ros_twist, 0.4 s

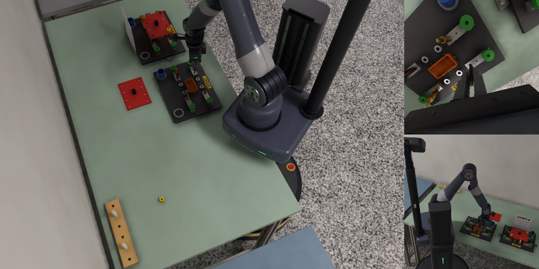R -44 -359 902, 0 -1 -100, -79 -61 1, 11. Base. Camera 800 259 2134, -41 -28 -87, -56 83 -1

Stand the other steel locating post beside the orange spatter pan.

twist: {linear: {x: 0.004, y: -0.003, z: -0.002}, angular: {x: 0.00, y: 0.00, z: 0.00}}
gripper: {position: 0.007}
cmd_vel: {linear: {x: 0.000, y: 0.000}, angular: {z: 0.000}}
